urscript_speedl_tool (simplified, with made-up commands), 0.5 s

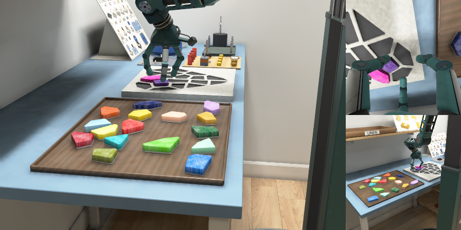R -32 325 1371, -9 100 4, -82 -5 -57, 67, tips 0 -42 153, 36 21 153, -36 21 153. Base. Camera 395, 0 32 95, 100 0 0

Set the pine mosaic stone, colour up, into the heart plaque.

speedl(in_tool([0.244, 0.137, -0.034, -0.08, 0.15, -1.89]), a=5)
rq_move(138)
set_thumb([0.000, 0.000, 0.000])
set_index([0.000, 0.000, 0.000])
set_middle([0.000, 0.000, 0.000])
set_base([0.000, 0.000, 0.000])
